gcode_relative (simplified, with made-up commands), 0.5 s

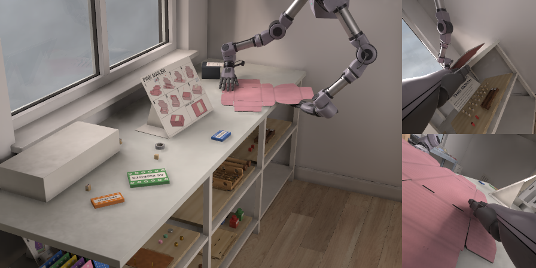R 476 -138 750, -7 17 -98, 6 98 17, 30, tips 56 104 74, 30 143 97, 5 156 98, -20 147 95, -44 120 88. L 75 138 709, 26 -42 -87, -46 74 -49, 30, tips 56 -103 74, 30 -144 97, 5 -153 102, -20 -145 97, -45 -123 84. Base. Camera 413 2835 1793, 7 -91 -41, -100 -8 1

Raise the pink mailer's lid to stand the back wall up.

T1 G91 G1 X-0.6 Y0.2 Z-0.4 A0.2 B0.2 C0.1 S14.2
T1 M100 (middle) 0.0 -4.3 4.1
T1 M100 (ring) 0.4 -2.5 0.6
T1 M100 (little) -0.9 0.4 -1.3
T2 G91 G1 X37.7 Y-12.5 Z95.3 A-1.1 B-2.9 C8.0 S30.3
T2 M100 (middle) 0.0 -1.2 -0.2
